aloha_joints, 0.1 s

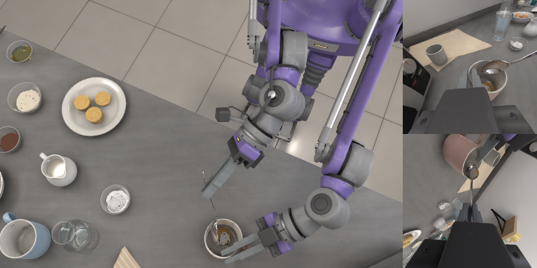R joints -22 22 99 -58 44 -53, 681 -42 175, 83 -28 -49, 56 36 74, 10. L joints 1 44 98 55 45 -69, 776 53 89, 66 -56 -50, -65 -76 0, 8. Torso joints 282. Camera 818 24 951, -30 -16 -94, -43 90 -2
[0.016, 0.759, 1.707, 0.954, 0.779, -1.198, 0.10, -0.377, 0.388, 1.726, -1.008, 0.762, -0.929, 0.13, 0.282]

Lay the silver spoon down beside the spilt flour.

[0.016, 0.758, 1.709, 0.957, 0.776, -1.201, 0.01, -0.377, 0.387, 1.726, -1.007, 0.762, -0.928, 0.00, 0.283]
